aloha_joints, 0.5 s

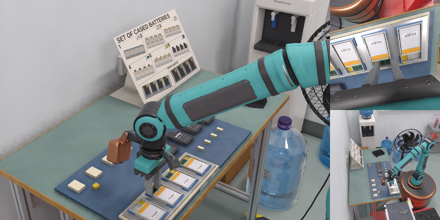R joints -20 -2 123 0 59 21, 551 176 49, 0 0 -100, 1 100 0, 30. Camera 34 904 863, 47 -71 -53, -84 -55 0
[-0.348, -0.028, 2.142, 0.000, 1.025, 0.362, 0.28]

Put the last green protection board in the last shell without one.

[-0.304, -0.029, 2.115, 0.000, 1.056, 0.438, 0.25]
